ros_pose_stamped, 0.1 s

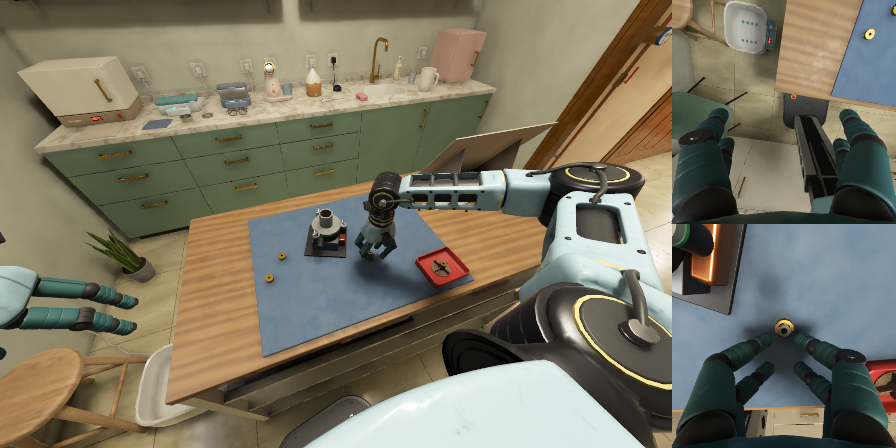R 411 -318 59, 1 0 -100, -19 -98 0, 21, tips 19 -19 131, 19 18 131, -19 18 131, -19 -19 131. L 352 213 296, 0 0 -100, 0 -100 0, 112, tips 19 66 131, 19 -66 131, -19 -66 131, -19 66 131. Base. Head -28 47. Camera 123 -38 585, 60 -33 -73, -47 -88 0
right_pose: {position: {x: 0.4111, y: -0.3176, z: 0.0591}, orientation: {x: 0.995, y: -0.096, z: 0.003, w: 0.001}}
right_gripper: {position: 0.0207}
right_thumb: {thumb_x: 0.0187, thumb_y: -0.0189, thumb_z: 0.1308}
right_index: {index_x: 0.0186, index_y: 0.0180, index_z: 0.1307}
right_middle: {middle_x: -0.0186, middle_y: 0.0185, middle_z: 0.1309}
right_ring: {ring_x: -0.0186, ring_y: -0.0185, ring_z: 0.1309}
left_pose: {position: {x: 0.3521, y: 0.2127, z: 0.2958}, orientation: {x: -1.000, y: 0.000, z: 0.001, w: 0.000}}
left_gripper: {position: 0.1117}
left_thumb: {thumb_x: 0.0186, thumb_y: 0.0661, thumb_z: 0.1310}
left_index: {index_x: 0.0186, index_y: -0.0661, index_z: 0.1311}
left_middle: {middle_x: -0.0186, middle_y: -0.0661, middle_z: 0.1311}
left_ring: {ring_x: -0.0186, ring_y: 0.0661, ring_z: 0.1310}
base: {forward: 0.0000, left: 0.0000, turn_left: 0.000}
head: {pan: -0.494, tilt: 0.812}

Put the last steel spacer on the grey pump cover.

right_pose: {position: {x: 0.4127, y: -0.3187, z: 0.0414}, orientation: {x: 0.999, y: -0.051, z: 0.003, w: 0.000}}
right_gripper: {position: 0.0238}
right_thumb: {thumb_x: 0.0187, thumb_y: -0.0199, thumb_z: 0.1311}
right_index: {index_x: 0.0186, index_y: 0.0201, index_z: 0.1314}
right_middle: {middle_x: -0.0186, middle_y: 0.0200, middle_z: 0.1306}
right_ring: {ring_x: -0.0186, ring_y: -0.0200, ring_z: 0.1306}
left_pose: {position: {x: 0.3521, y: 0.2127, z: 0.2957}, orientation: {x: -1.000, y: 0.000, z: 0.001, w: 0.000}}
base: {forward: 0.0000, left: -0.0001, turn_left: 0.000}
head: {pan: -0.491, tilt: 0.812}
